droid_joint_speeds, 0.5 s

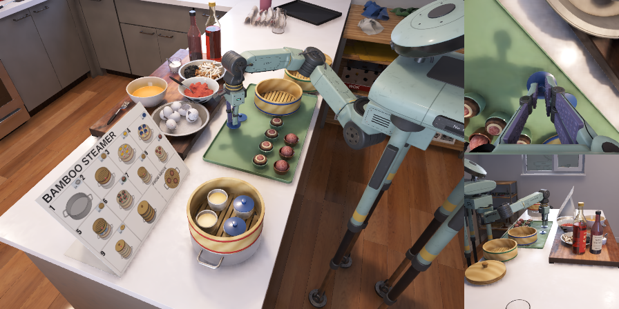R joints 26 108 -76 97 -70 101 9, 670 211 58, 0 -1 -100, 91 -41 0, 12. Torso joints 600. Base. Camera 11 974 809, 48 -55 -68, -75 -66 0

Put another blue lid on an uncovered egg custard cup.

[-0.34, 0.15, 0.03, -0.06, 0.15, 0.02, 0.33, 0.93, 0.000, 0.000, 0.000, 0.000]
